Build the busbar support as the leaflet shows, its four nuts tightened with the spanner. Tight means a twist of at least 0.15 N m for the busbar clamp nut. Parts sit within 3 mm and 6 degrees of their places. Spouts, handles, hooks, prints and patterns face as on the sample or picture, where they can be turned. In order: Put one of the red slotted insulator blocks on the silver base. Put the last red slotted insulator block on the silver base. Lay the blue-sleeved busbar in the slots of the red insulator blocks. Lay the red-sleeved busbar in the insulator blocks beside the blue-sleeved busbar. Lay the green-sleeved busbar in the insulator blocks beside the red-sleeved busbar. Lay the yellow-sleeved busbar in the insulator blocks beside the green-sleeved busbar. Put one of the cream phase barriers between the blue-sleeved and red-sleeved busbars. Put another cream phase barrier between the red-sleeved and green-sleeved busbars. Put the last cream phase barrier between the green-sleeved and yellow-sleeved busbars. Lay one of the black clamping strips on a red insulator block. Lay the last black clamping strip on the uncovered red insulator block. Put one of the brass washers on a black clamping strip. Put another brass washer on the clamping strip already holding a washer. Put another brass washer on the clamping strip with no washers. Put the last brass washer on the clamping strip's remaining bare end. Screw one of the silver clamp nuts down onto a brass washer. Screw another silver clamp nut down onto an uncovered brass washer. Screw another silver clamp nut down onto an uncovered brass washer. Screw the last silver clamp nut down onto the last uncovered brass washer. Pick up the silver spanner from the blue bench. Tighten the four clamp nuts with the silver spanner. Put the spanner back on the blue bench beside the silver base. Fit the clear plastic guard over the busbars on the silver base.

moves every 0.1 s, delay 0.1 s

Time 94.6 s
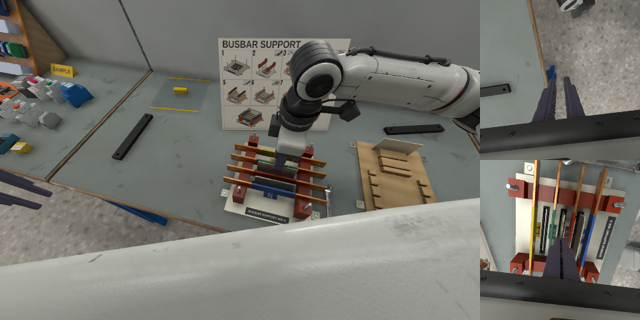C558 R525598306500600500474500403002e599539299 L393582278500600500473500404015e361529212

R499505500
R500506500
R500505500
R500505500
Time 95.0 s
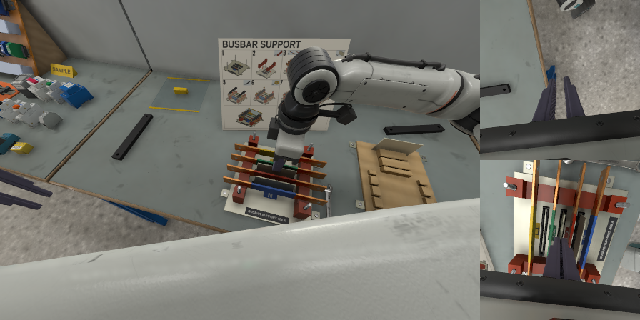C558 R525600306500600500474500403002e599540299 L393582278500600500473500404015e361529212

R499505500500500500511
R500504500
R500500500500500500500
hold
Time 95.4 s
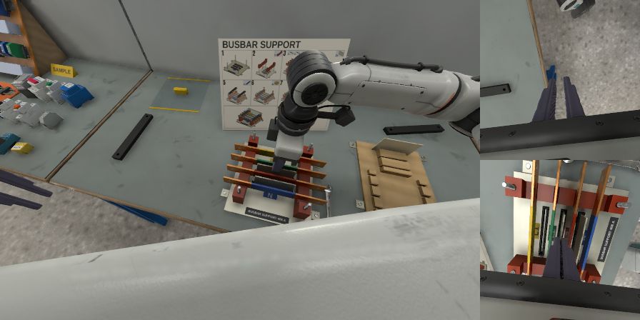C558 R525601306501600500474500403002e599541299 L393582278500600500473500404015e361529212

hold
hold
hold
hold
R500492500
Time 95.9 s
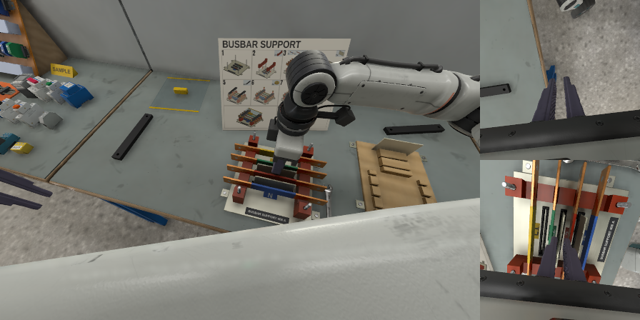C558 R525601306501600500474500403013e599541299 L393582278500600500473500404015e361529212

R502484501
R510478503
R522477505500500500503
R540484509
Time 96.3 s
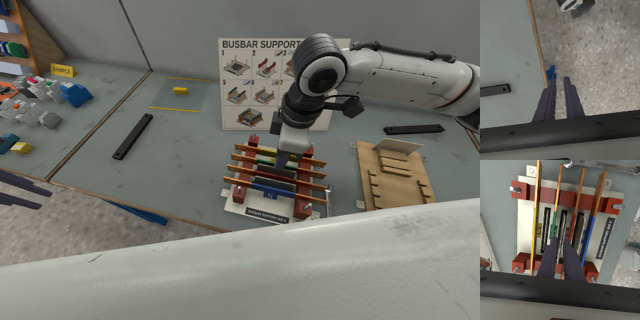C558 R527594306501600500474500403013e601538298 L394582278500600500473500404015e361529212

R554494512
R560499513
R560500513
R560502514
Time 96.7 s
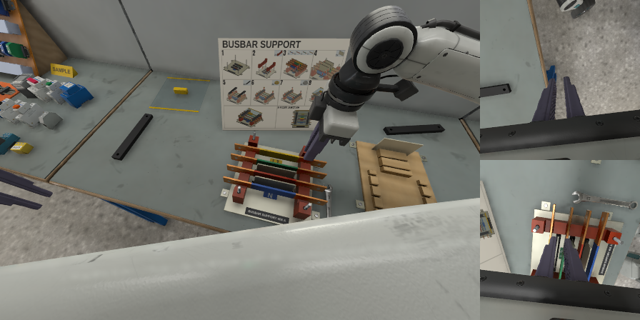C558 R548590311500600500474500403016e617535284 L393582278500600500473500404015e361529212

R560503514
R560504514
R560504514
R560504513
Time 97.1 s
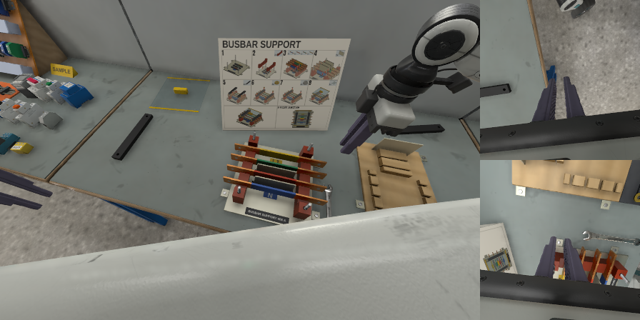C558 R572591316500600500474500403016e629532265 L393582278500600500473500404015e361529212

R560504514
R560504514
R560504513
R557504513
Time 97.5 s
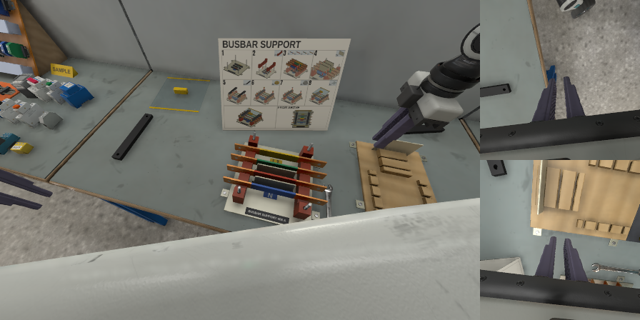C558 R602593323500600500474500403016e633530254 L393582278500600500473500404015e361529212

R551504512
R537505509500501499500
R522506506
R509504503
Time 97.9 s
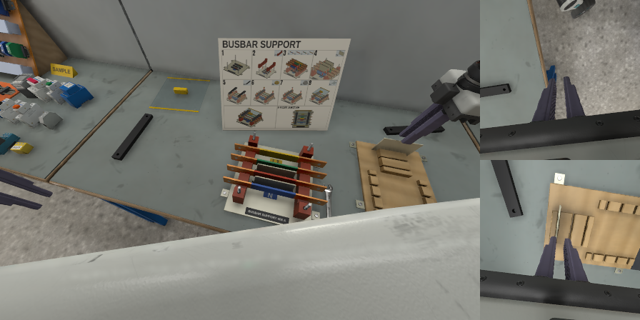C558 R624595327500600499473499404016e634530253 L393582278500600500473500404015e361529212

hold
hold
hold
hold
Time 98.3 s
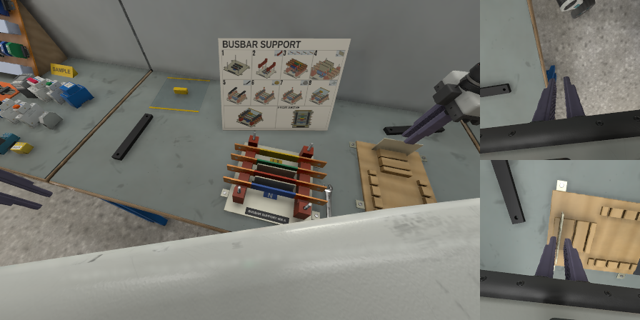C558 R627596328500600500473500404016e634530253 L393582278500600500473500404015e361529212

R500505501
R500510501500499500500
R500512501
R500511500
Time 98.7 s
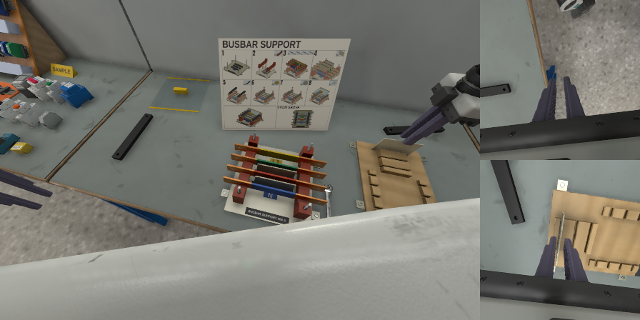C558 R627598328501600500474500404016e634531253 L393582278500600500473500404015e361529212

R500506500
hold
hold
R500500500500500500484
hold
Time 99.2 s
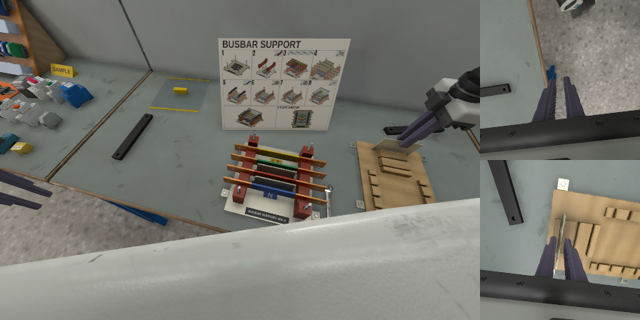C558 R627601328501600500474500403016e633531253 L393582278500600500473500404015e361529212

hold
hold
hold
hold
R499492500
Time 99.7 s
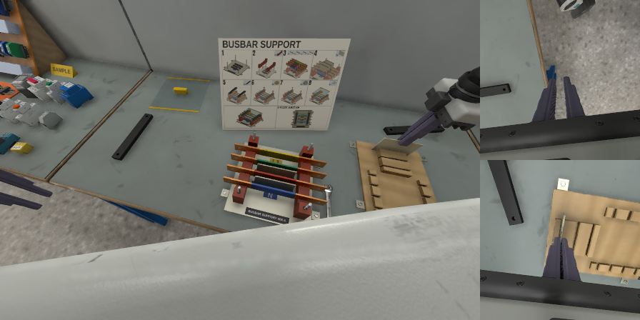C558 R627601328501600500474500403002e633531253 L393582278500600500473500404015e361529212

R498483500
R492474499
R481470497
R463474495
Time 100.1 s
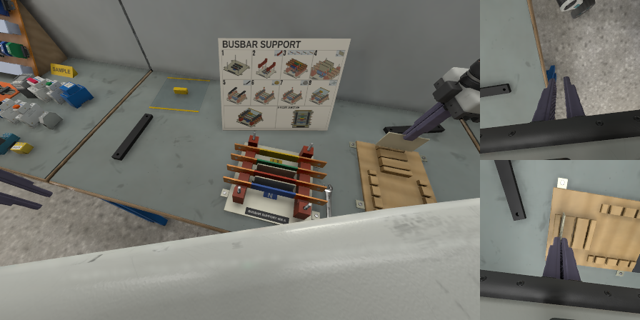C558 R624592328501600500474500403002e633530253 L393582278500600500473500404015e361529212

R448480493
R442482492e496497513 Le500500501
R441483492
R440483492
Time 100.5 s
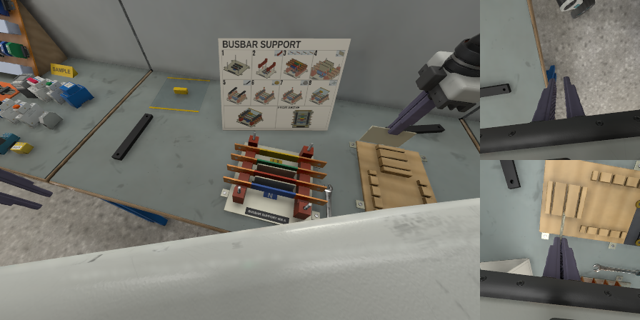C558 R602583325501600500474501403002e632530257 L394582278500600500473500404015e361529212

R440484492
R440486492
R439488492500500501500
R439492492
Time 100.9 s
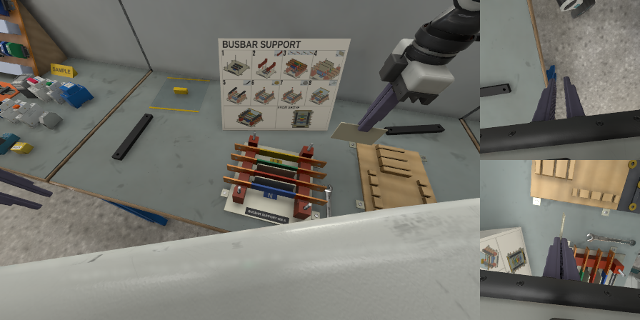C558 R575576322501600500474500403002e627530270 L393582278500600500473500404015e361529212

R439496492e472498539
R439502492e469496538
R439507492e466492535 Le499500500
R442516492e466497531
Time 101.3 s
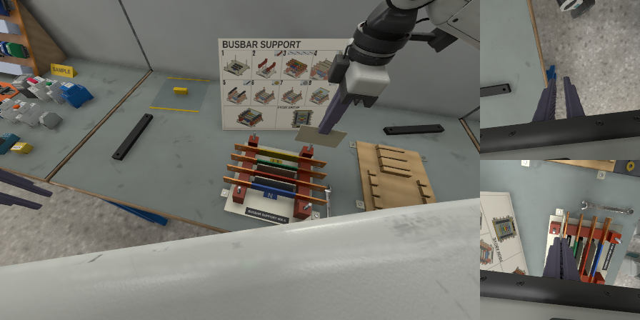C558 R548576318501600500474500403002e615529287 L393582278500600500473500404015e361529212

R449526493e466504527
R465537495
R482542498
R494535499
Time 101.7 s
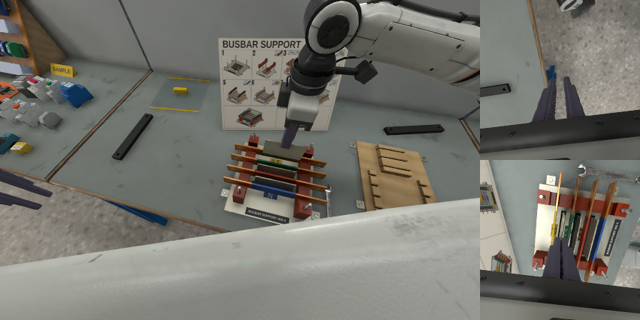C558 R529589316501600500474500403002e601530299 L394582278500600500473500404015e362529212

R499523500
R501511500
hold
hold
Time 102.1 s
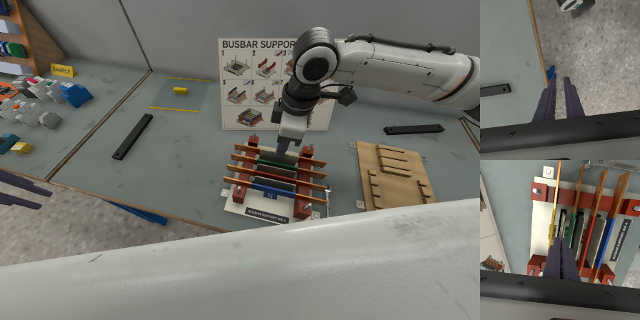C558 R528597316500600500474500403002e600536299 L393582278500600500473500404015e361529212

R500500500
hold
R500501500
R501502500
R501503500
R500504500
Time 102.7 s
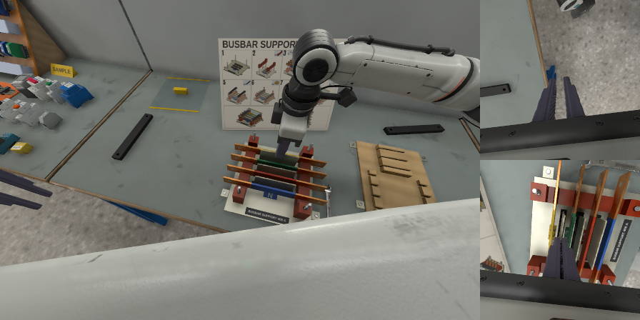C558 R528598316500600500474500403002e601536299 L393582278500600500473500404015e361530212

R500505500
R500506500
R500506500
R500505500500500500511
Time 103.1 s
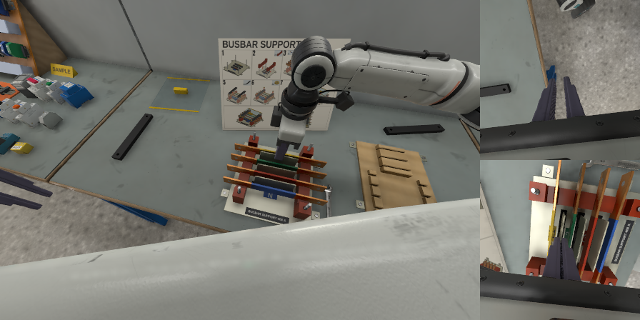C558 R528600316501600500474500403002e601537298 L393582278500600500473500404015e361530212

R500503500
hold
hold
hold
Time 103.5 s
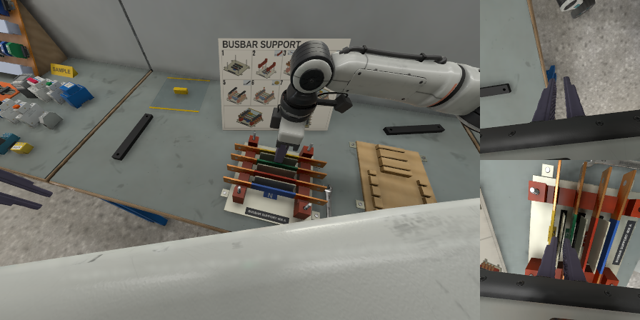C558 R528602316501600500474500403013e601538298 L393582278500600500473500404015e361529212

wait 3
R500493500
R501485500500501500500
R507477502500505500500
R517474505500510499536
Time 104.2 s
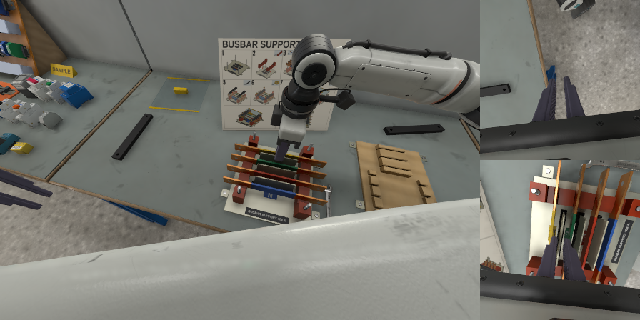C558 R528598316500600500473500404013e601537298 L393582278500600500473500404015e361529212

R534482510500521499500
R549491515501531498500
R556497517501534498500
R557500517501535498500e528494472
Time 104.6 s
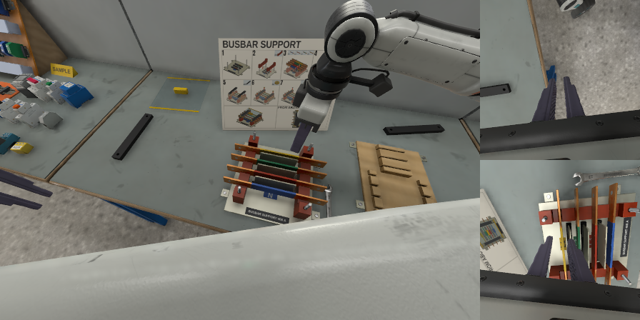C558 R542590320502600500445501416040e610533292 L393582278500600500473500404015e361530212

R556503517501536497500
R556505517502535497500
R556508517502534497500
R556510517502535498500
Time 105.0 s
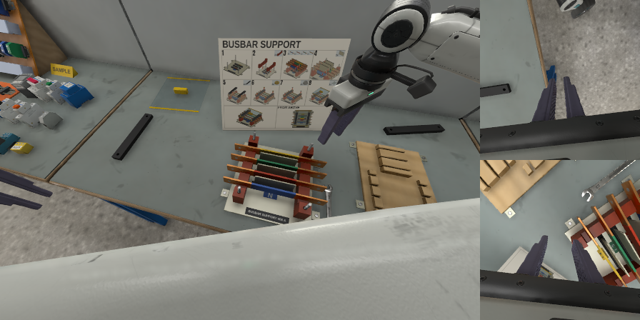C558 R568591327505600500410505457049e621532279 L394582278500600500473500404015e361530212

R556510517503535498500
R555511517504534497500
R555511517504534497500
R555511517504534497500
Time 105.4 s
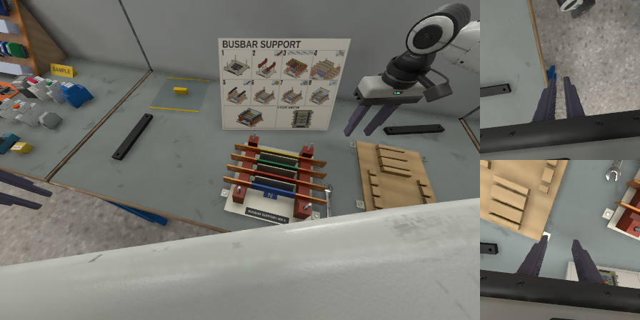C558 R593596334508600500401508510049e627532271 L393582278500600500473500404015e361530212

R555511517504534497500e502499497
R555511517504534498500e500499500
R555511517505534498500e499501502
R555511517506534497500e497502506
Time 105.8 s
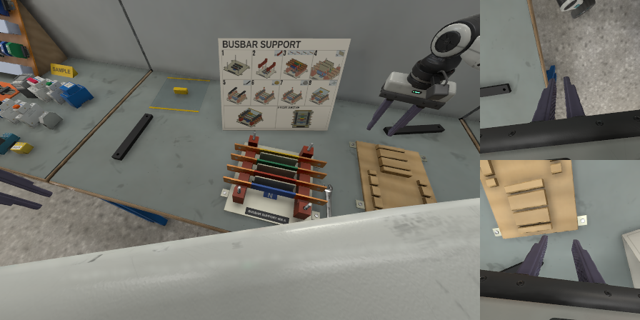C558 R618601341511599500420509560049e628533269 L393582278500600500473500404015e361530212

R555511518506534497500
R554511518506533497500
R551510517505531497500
R546509516505528498500
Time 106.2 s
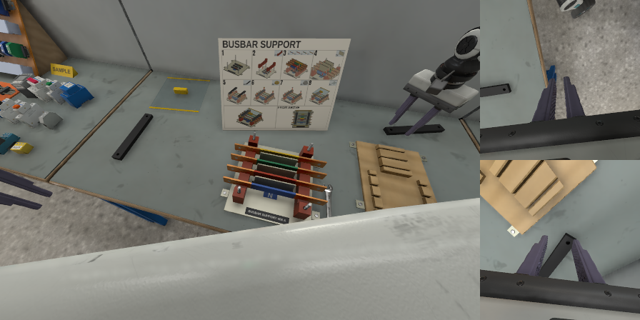C558 R642606348515599500462505592049e625534274 L393582278500600500473500404015e361530212

R532508512505520498500
R518507507503512498500
R508504505
R502501503501501499500
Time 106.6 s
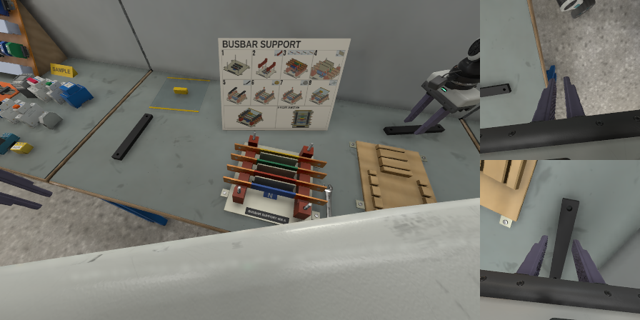C558 R658610353517599500494501600049e618537283 L393582278500600500473500404015e361530212

hold
hold
hold
hold
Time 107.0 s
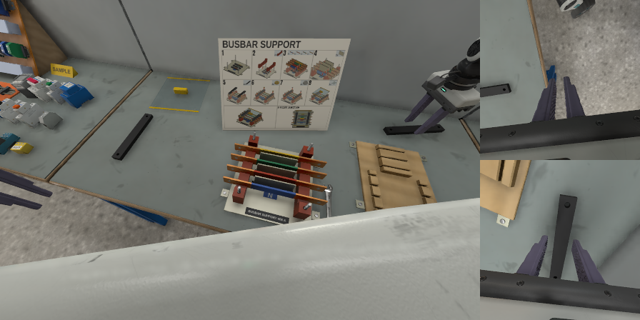C558 R658610353518598501495500600049e617537284 L393582278500600500473500404015e361529212

hold
R500500501
hold
hold
hold
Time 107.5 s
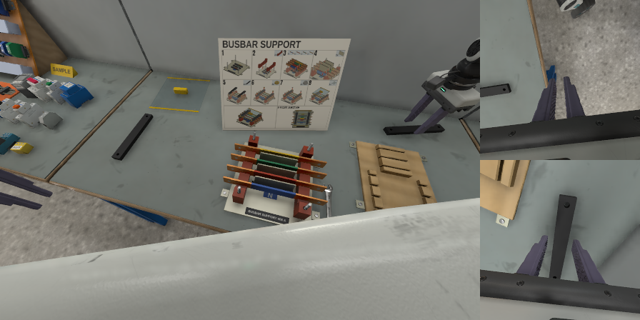C558 R658610354518598501495500600049e617537284 L393582278500600500473500404015e361529212

R500505501
R501510501
R501512501
R500511501
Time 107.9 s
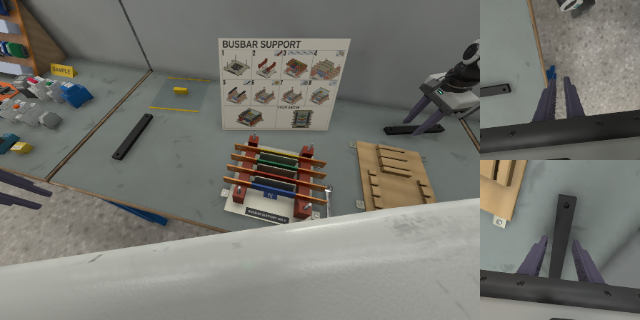C558 R659613354518598501495500600049e616538285 L393582278500600500473500404015e361529212

R500507500500499500500
hold
hold
R500499500500500500460
R500500500500500500460
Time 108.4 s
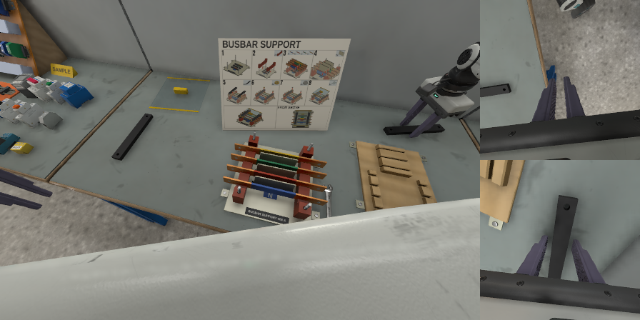C558 R659615354518598501494500600049e615539285 L393582278500600500473500404015e361529212

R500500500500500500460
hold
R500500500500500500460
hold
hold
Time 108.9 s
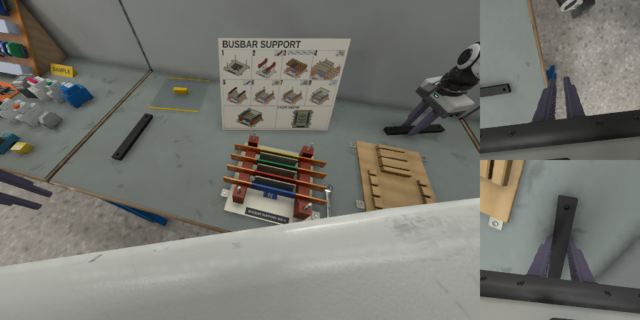C558 R659615354518598501494500600030e615539285 L393582278500600500473500404015e361530212

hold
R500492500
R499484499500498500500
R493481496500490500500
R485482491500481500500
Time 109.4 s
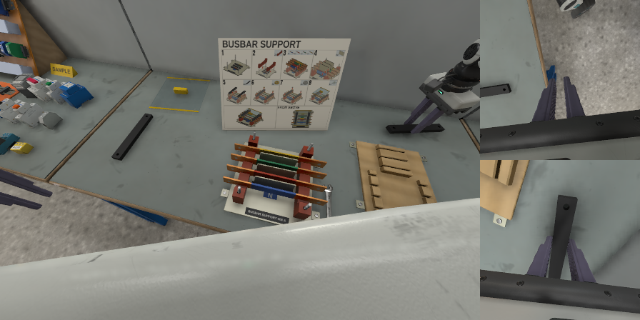C558 R658611354518598502491500600031e617538284 L393582278500600500473500404015e361529212

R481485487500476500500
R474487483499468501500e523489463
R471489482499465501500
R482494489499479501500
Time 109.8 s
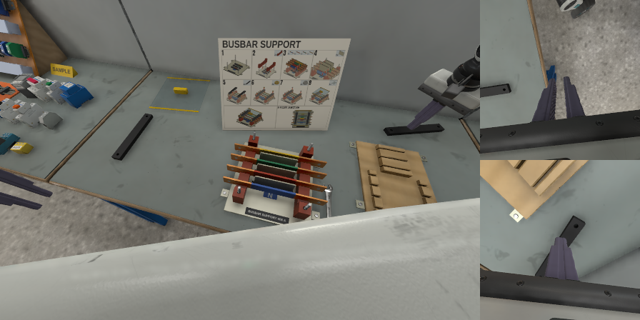C558 R648604348516598509450501587000e627534269 L393582278500600500473500404015e361529212

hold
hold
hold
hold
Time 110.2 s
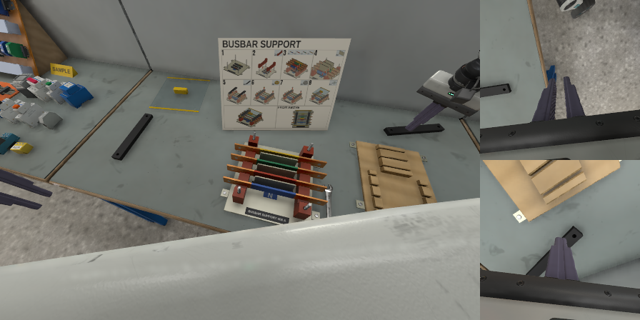C558 R645603346515598510441501580000e630533264 L393582278500600500473500404015e361529212

R503502502500504500540
R507504505500509500540
R514507508500516500540
R520510511500523500540
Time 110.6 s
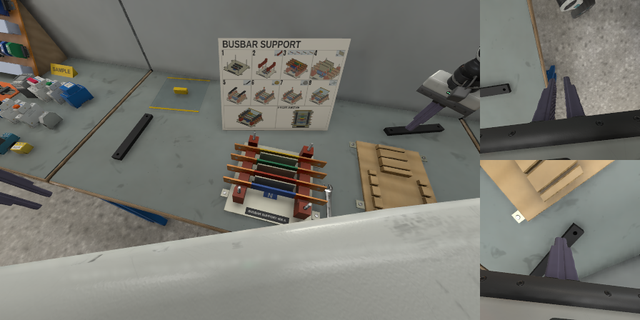C558 R648604347515599508449501586000e629533266 L393582278500600500473500404015e361529212

R522511514501526500540
R521511514501526500523
R516508509500519500500
R510505505500512499500
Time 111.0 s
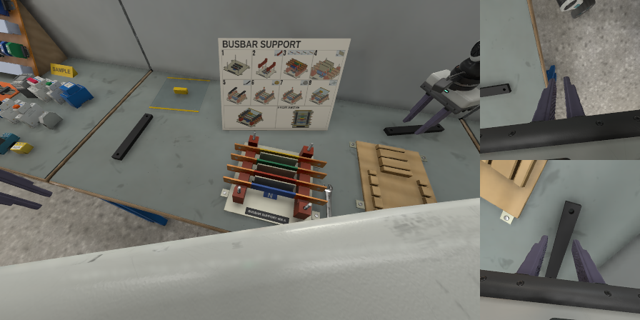C558 R656609352516599503481500598048e621536279 L393582278500600500473500404015e361530212

R505502503
R501500502501501499500
hold
hold
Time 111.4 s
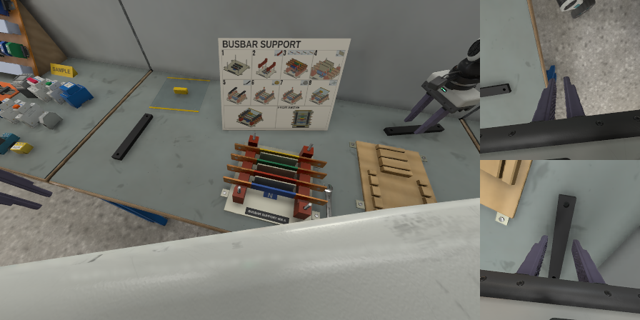C558 R658610354517599502492500600048e617537284 L393582278500600500473500404015e361529212

hold
hold
R501505500
R501510500
R500512500
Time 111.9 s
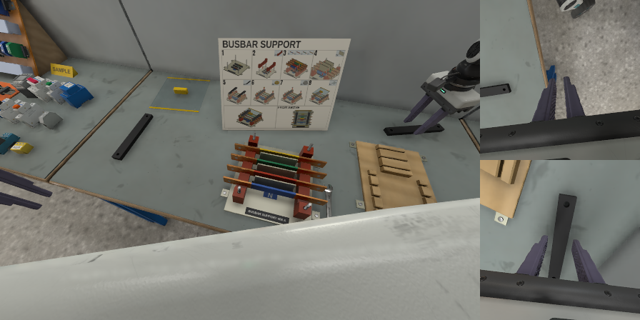C558 R659612354517598502491500600048e617537284 L393582278500600500473500404015e361529212

R500511500
hold
R500502500
hold
